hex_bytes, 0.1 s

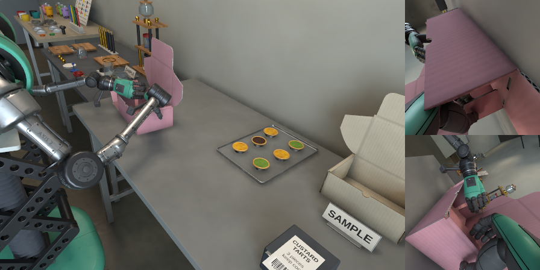R -155 514 963, 15 88 45, -52 -31 80, 50, tips 15 14 124, 20 80 125, 4 79 125, -13 80 122, -27 81 110. L -238 528 1146, 69 33 65, -69 1 73, 0, tips 13 -41 123, 21 -54 125, 4 -54 126, -12 -43 119, -28 -49 110. Base. Camera 594, 3 54 84, 100 -5 0

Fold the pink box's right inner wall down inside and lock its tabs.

8027FF8078108038017B7800800800800800800800800800800800800800800800800800800800800800FFF800800800800800800800800800800800800800800800800800800
